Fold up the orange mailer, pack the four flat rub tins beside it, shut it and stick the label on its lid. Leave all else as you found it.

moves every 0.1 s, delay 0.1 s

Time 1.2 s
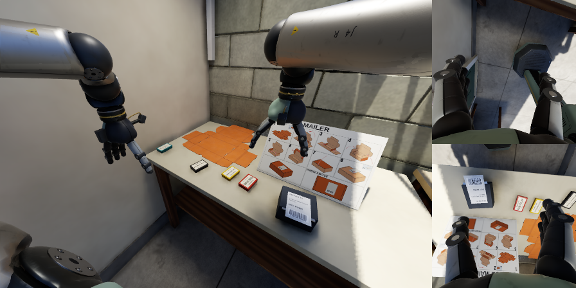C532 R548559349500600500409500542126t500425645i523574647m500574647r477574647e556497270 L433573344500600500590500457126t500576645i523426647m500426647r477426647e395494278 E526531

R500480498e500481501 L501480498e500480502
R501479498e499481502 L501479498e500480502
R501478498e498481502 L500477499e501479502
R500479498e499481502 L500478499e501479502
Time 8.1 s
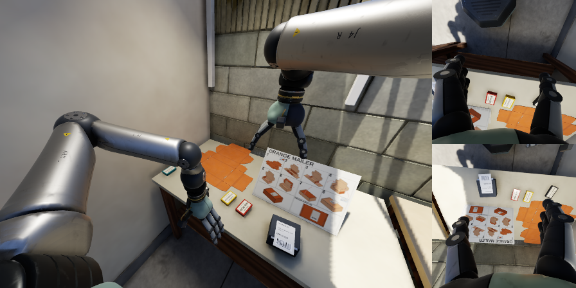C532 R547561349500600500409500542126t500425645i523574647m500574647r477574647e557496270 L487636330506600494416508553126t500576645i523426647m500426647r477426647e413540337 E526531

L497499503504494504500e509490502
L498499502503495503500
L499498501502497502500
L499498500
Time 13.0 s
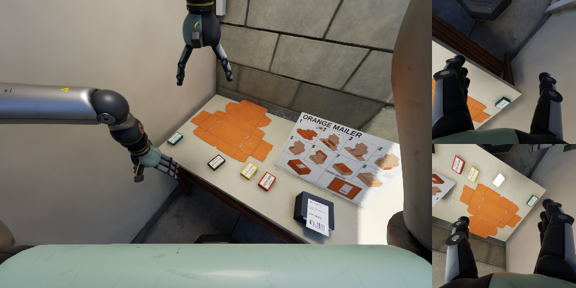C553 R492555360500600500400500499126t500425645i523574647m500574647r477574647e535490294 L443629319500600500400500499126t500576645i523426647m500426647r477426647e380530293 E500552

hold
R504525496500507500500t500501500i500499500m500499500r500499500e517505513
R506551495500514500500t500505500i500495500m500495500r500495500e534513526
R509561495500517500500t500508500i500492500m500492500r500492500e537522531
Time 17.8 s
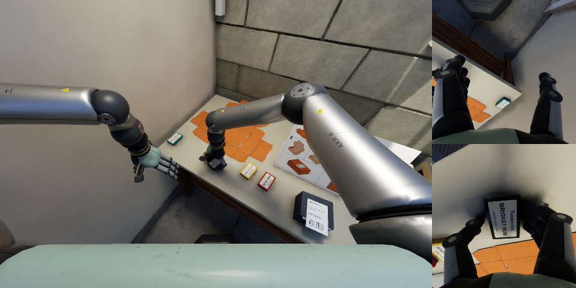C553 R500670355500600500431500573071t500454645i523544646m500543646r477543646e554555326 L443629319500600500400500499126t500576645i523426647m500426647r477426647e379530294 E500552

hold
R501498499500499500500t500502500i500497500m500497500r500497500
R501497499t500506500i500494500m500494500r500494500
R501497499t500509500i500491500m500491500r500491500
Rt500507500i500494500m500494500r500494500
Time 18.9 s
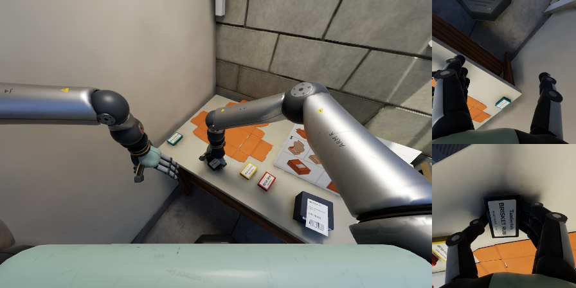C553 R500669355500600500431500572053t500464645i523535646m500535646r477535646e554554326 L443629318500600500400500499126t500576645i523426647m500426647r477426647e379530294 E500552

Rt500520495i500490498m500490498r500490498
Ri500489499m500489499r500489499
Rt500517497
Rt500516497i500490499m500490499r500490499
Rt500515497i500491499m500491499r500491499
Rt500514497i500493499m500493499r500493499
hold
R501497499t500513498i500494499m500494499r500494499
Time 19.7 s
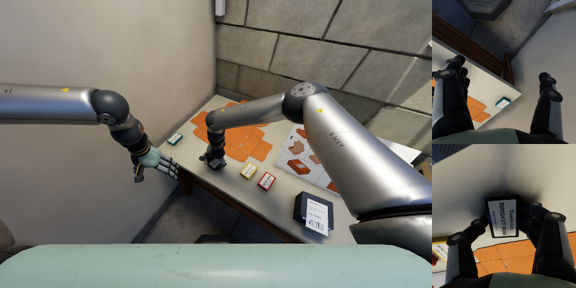C553 R500669355500600500431500572051t500465645i523534647m500533647r477533647e554554326 L443629318500600500400500499126t500576645i523426647m500426647r477426647e379530294 E500552

R501486499t500512498
R501472499
R501459499
R503450498e509467498
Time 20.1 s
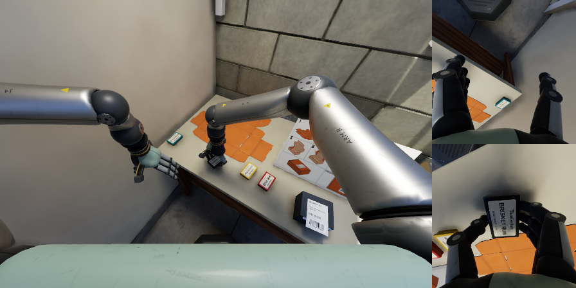C553 R500661355500600500431500572051t500465645i523534647m500534647r477534647e556551326 L443629318500600500400500499126t500576645i523426647m500426647r477426647e379530293 E500552

R516453492501500500500e522465496
R532460486501499499500
R547476480501498499500
R557491475501497500500
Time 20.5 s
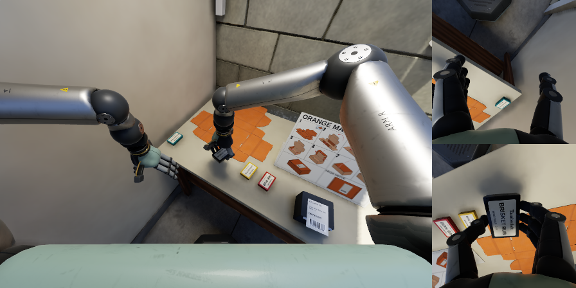C553 R510642351501600502430499571051t500465645i523534647m500534647r477534647e567536324 L443629318500600500400500499126t500576645i523426647m500426647r477426647e380530294 E500552

R561499473500497500500e555492485
R561499473501498499500e553492481
R560499473501498499500e551496477
R560499473501497499500e555500471
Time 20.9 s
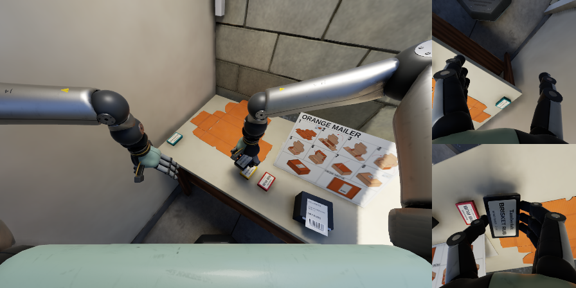C553 R536642340501600504427498569051t500465645i523534647m500534647r477534647e592532317 L443630318500600500400500499126t500576645i523426647m500426647r477426647e379530294 E500552

R560499473501497499500e559509465
R561499473501498499500
R560499474501498499500e554517453
R560498473501497499500e552519445
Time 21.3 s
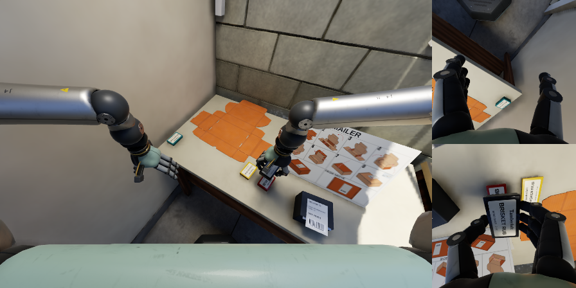C553 R562641329501600506425497566051t500465645i523534647m500534647r477534647e617534302 L442629319500600500400500499126t500576645i523426647m500426647r477426647e379530294 E500552

R560499471501497498500
R559499471501498498500
R558499469500498498500
R556499469500498497500
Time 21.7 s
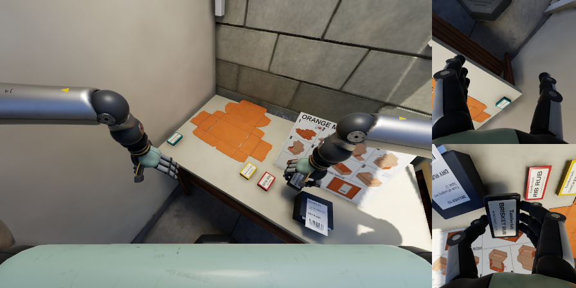C553 R589641318503600508422497562051t500465645i523534647m500534647r477534647e639543274 L442629319500600500400500499126t500576645i523426647m500426647r477426647e378530294 E500552

R554500467500498497500
R555499466500498496500e508530430
R555499465500498496500e501520434
R554500463499498497500e497501438
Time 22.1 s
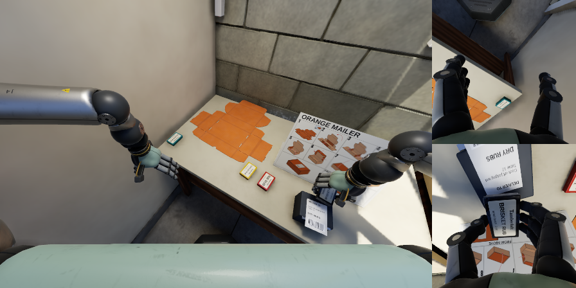C552 R613642304506599509420500559051t500465645i523534647m500534647r477534647e646557242 L442630319500600500400500499126t500576645i523426647m500426647r477426647e378530294 E500552

R554500462498498498500e493489444
R554498462498497499500e490480450 Le501500501
R551499461498497501500e488471459
R549501461497498502500e489467470
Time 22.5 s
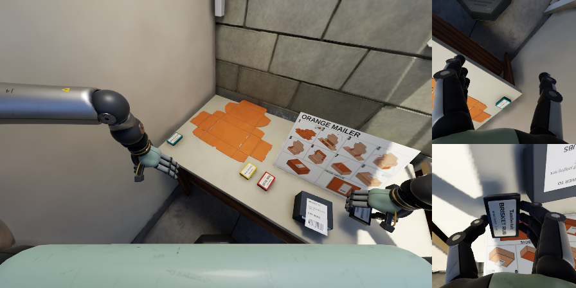C552 R637642288507600506417502556051t500465645i523534647m500534647r477534647e643553216 L442629319500600500400500499126t500576645i523426647m500426647r477426647e378530294 E500552

R549500461497498503500e490475478
R548502461497497503500e492487483
R542511464497498503500e496496491
R535521469497498502500
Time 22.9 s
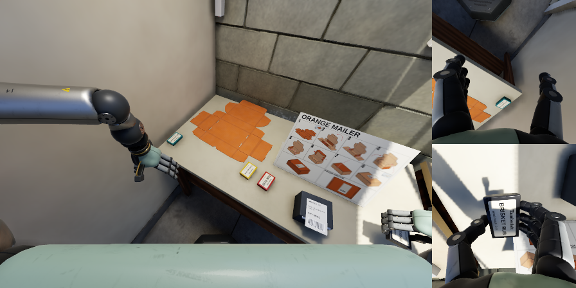C552 R659644271502600502415501553051t500465645i523534647m500534647r477534647e639543205 L442629319500600500400500499126t500576645i523426647m500426647r477426647e379530295 E500552

R520530482498499501500
R507538492
R501542497500500500500
R499539499
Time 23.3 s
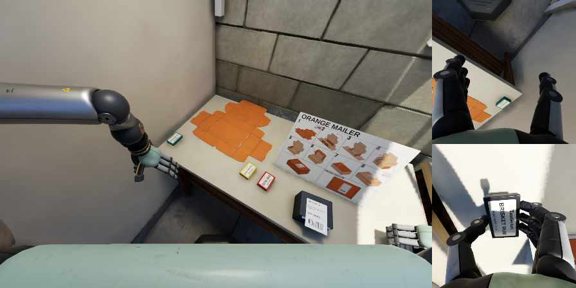C552 R667659264500600500415500552051t500465645i523534647m500534647r477534647e640544208 L442629319500600500400500499126t500576645i523426647m500426647r477426647e378530295 E500552

R498526499
R499512499e502507505
R499504499
hold
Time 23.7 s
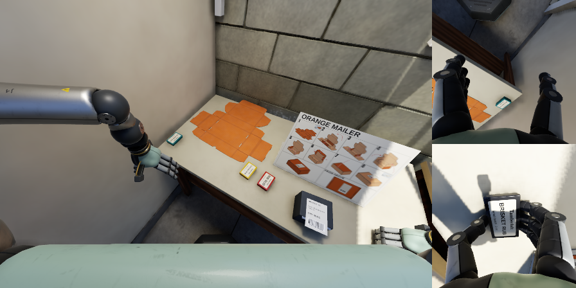C552 R667669264500600500415500552051t500465645i523534647m500534647r477534647e642548213 L442629319500600500400500499126t500576645i523426647m500426647r477426647e378530294 E500552

R498499499
hold
hold
hold
hold
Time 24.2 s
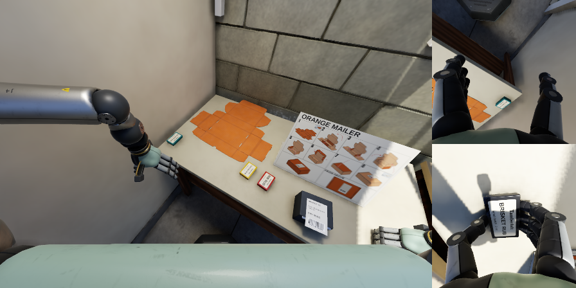C552 R667669264500600500415500552051t500465645i523534647m500534647r477534647e642548213 L442629319500600500400500499126t500576645i523426647m500426647r477426647e378530294 E500552

hold
R498498499
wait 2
R499499499
hold
Rt500509498i500495499m500495499r500495499
Rt500503500i500498500m500498500r500498500
R499498499t500499500i500501500m500501500r500501500
hold
R499498499i500501500m500501500r500501500
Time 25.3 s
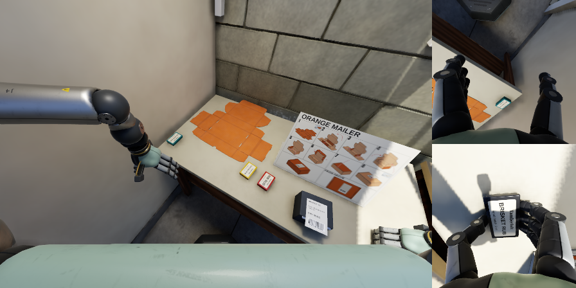C552 R666669264500600500415500552053t500463645i523534647m500534647r477534647e642548213 L442629319500600500400500499126t500576645i523426647m500426647r477426647e378530294 E500552

Rt500499500i500501500m500501500r500501500
R499498499t500497500i500503500m500503500r500503500
R499497499t500493500i500506500m500507500r500507500
R499494500t500490500i500509500m500509500r500510500
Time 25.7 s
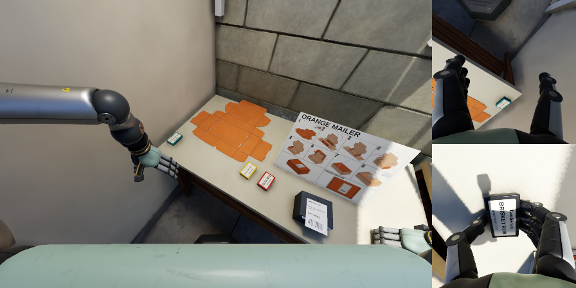C552 R666669264500600500415500552056t500462645i523536647m500536647r477536647e642548213 L442629319500600500400500499126t500576645i523426647m500426647r477426647e378530294 E500552

R499478500t500489500i500511500m500511500r500511500
R499461499i500509500r500508500
R499453498
R496453501e493492485
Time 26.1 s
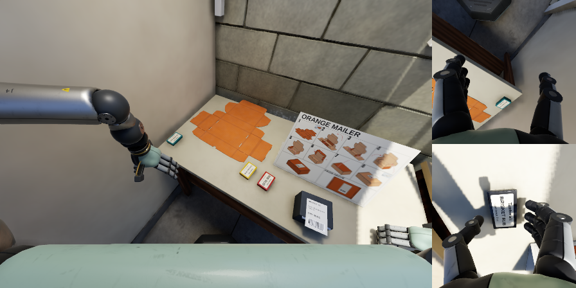C552 R666660264500600500415500552077t500452645i523546647m500546647r477547647e640545209 L442629319500600500400500499126t500576645i523426647m500426647r477426647e378530294 E500552

R484461512501501499500
R471472523502501497500m500501500e498491498
R459485532503502496500e503493510
R452495537503503496500
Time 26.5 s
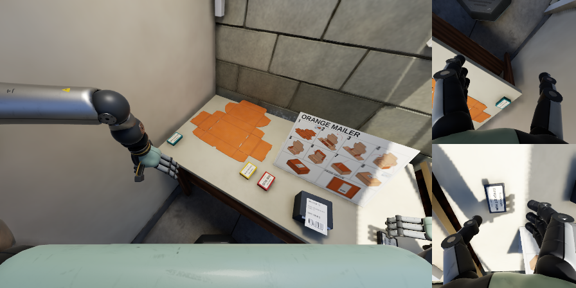C552 R660643270502600502415501553080t500450645i523549647m500548647r477548647e638541204 L442629319500600500400500499126t500576645i523426647m500426647r477426647e378530295 E500552

R450499539503502497500
R450500536503502498500
R450499535503503498500
R449499535503503499500
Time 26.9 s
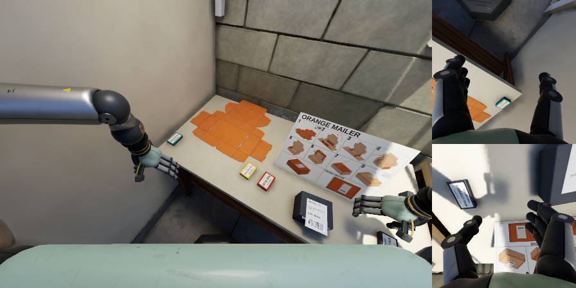C552 R639642286508600506417503556081t500450645i523549647m500549647r477548647e642543214 L442630319500600500400500499126t500576645i523426647m500426647r477426647e379530295 E500552

R448499535502502500500
R448499533501502501500
R447499533500503503500
R447500532500503503500
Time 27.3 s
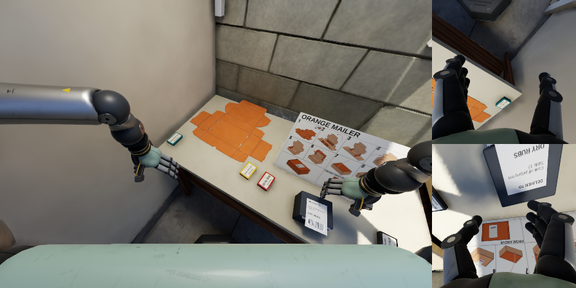C552 R616642301508599509419502559081t500450645i523549647m500549647r477548647e647550236 L442630319500600500400500499126t500576645i523426647m500426647r477426647e379530295 E500552

R446500531500503503500e492518565
R445499530499503503500e486509567
R445499528498502503500e479498568
R444500526497502503500e473490567
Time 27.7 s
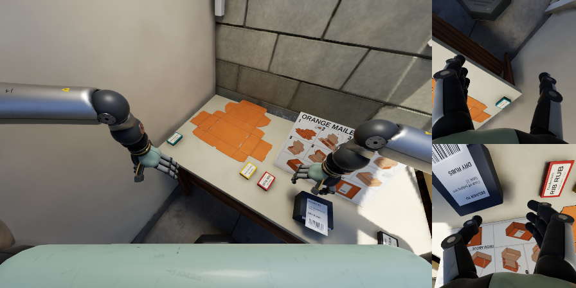C553 R592642315504600507422499563081t500450645i523549647m500549647r477548647e643556264 L442629319500600500400500499126t500576645i523426647m500426647r477426647e378530294 E500552

R444502524497503503500e466484564 Le501499501
R447507521497503502500e462480559 Le501500501
R463519513497501501500e468489543
R480528506e479504525
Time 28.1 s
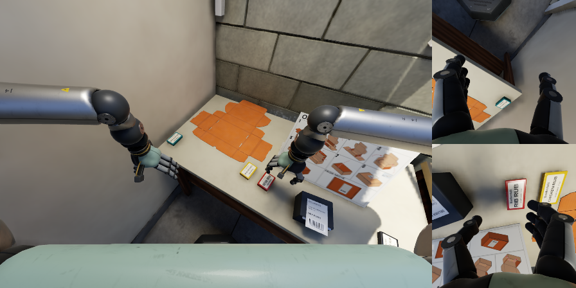C553 R568644326501600502425499566081t500450645i523549647m500549647r477548647e629550292 L443629319500600500400500499126t500576645i523426647m500426647r477426647e379530294 E500552

R493520501
R499507499
R501500498500501501500
R500499499
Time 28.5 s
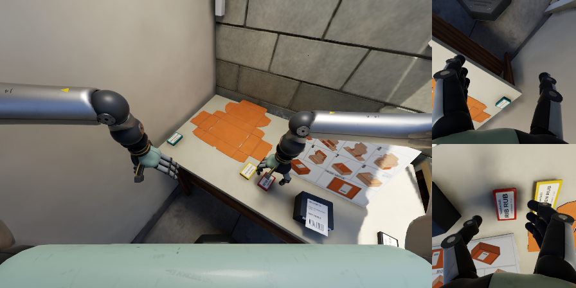C553 R563652327501600500425500566081t500450645i523549647m500549647r477548647e623552299 L443629319500600500400500499126t500576645i523426647m500426647r477426647e379530294 E500552

hold
hold
hold
hold
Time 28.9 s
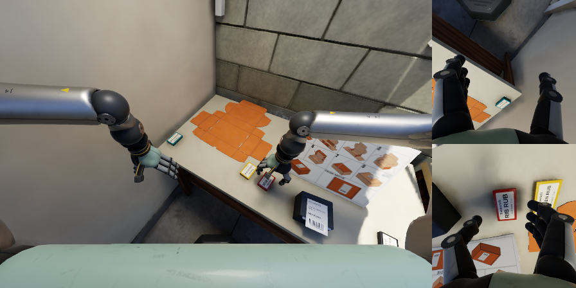C553 R563652327500600500425500566081t500450645i523549647m500549647r477548647e623552299 L443629319500600500400500499126t500576645i523426647m500426647r477426647e379530294 E500552

R501499499
hold
hold
hold
R500514502500499500500t500504500i500497500m500497500r500497500
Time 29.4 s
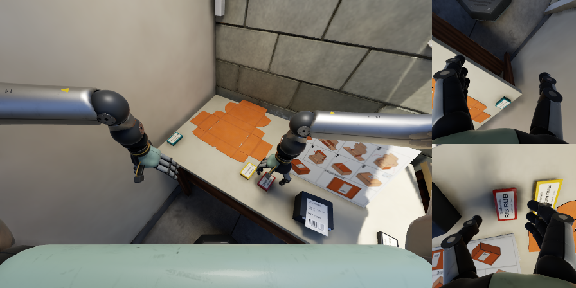C553 R563652328500600500425500566081t500450645i523549647m500549647r477548647e623552298 L443629319500600500400500499126t500576645i523426647m500426647r477426647e379530294 E500552

R499528505500498500500t500507500i500494500m500494500r500494500
R499532504t500510500i500490500m500490500r500490500
R500530502501499500500t500510500i500489500m500489500r500489500
R500522499t500508500i500488500m500488500r500488500
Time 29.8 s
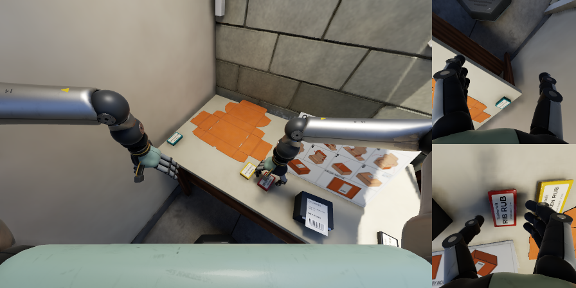C553 R563662329500600499424500565071t500455645i523544647m500544647r477543647e621557301 L443629319500600500400500499126t500576645i523426647m500426647r477426647e379530294 E500552

R501514498t500507500i500495500m500495500r500495500
R500506499t500504500i500495500m500495500r500495500
Rt500505500
R500500499t500506499i500496499m500496499r500496499
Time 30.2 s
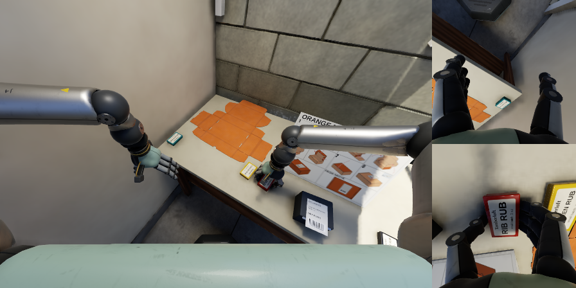C553 R563669330500600500424500565054t500462645i523535647m500534647r477534647e620561301 L443629319500600500400500499126t500576645i523426647m500426647r477426647e379530294 E500552

Rt500514497i500493498m500493498r500493498
Rt500518496i500491498m500491498r500490498
Rr500491499
Ri500491499m500491499
Rt500515497i500492499m500492499
R500497499t500514497e497496503
R500487499t500513498i500493499m500493499r500492499
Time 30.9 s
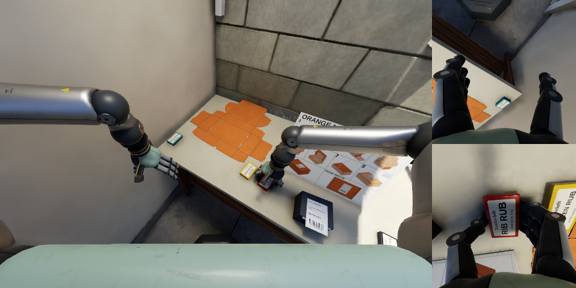C553 R563669329500600500424500565051t500464645i523533646m500533646r477533647e620561301 L443629319500600500400500499126t500576645i523426647m500426647r477426647e379530294 E500552

R499474500r500493499
R500462499t500512498
R502454499
R511453494501499500500e512474486 Le501499501
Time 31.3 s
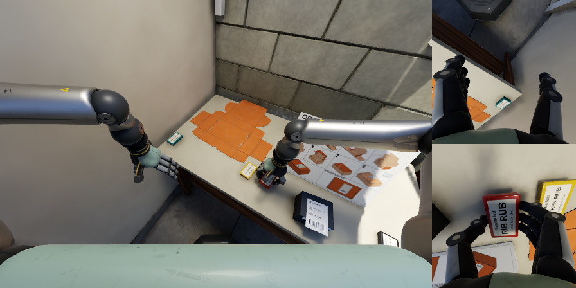C553 R563659329500600501424500565051t500464645i523533646m500533646r477533647e622555300 L443629319500600500400500499126t500576645i523426647m500426647r477426647e379530294 E500552

R523458489501499499500e519469477
R538473482502498498500e528482463
R550487476503497498500e535497448
R555496472503497498500
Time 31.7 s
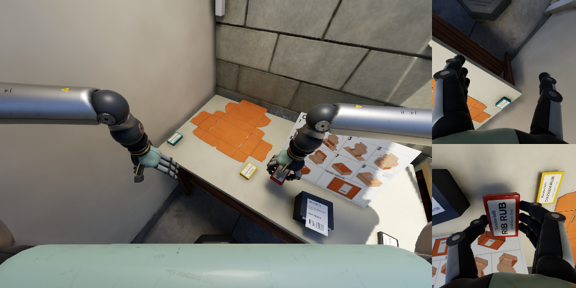C553 R573642325501600503422499563051t500464645i523533646m500533646r477533647e631545288 L443629319500600500400500499126t500576645i523426647m500426647r477426647e379530294 E500552

R555499471503497497500
R553500469502497497500
R552499468501498497500
R552499467500498496500
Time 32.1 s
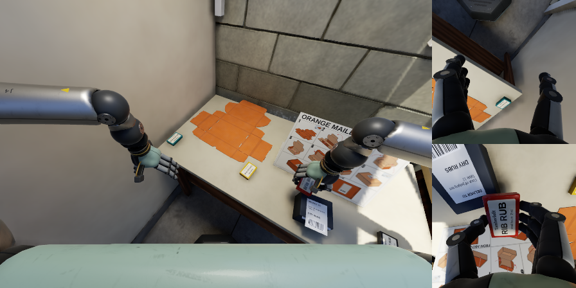C553 R597642313504600508420498559051t500464645i523533646m500533646r477533647e644550260 L442629319500600500400500499126t500576645i523426647m500426647r477426647e378530294 E500552

R551499467500497496500
R550500468499497498500e499505443
R551500469498497499500e495492450 Le501501501
R553501471497497501500e494483460 Le501501501
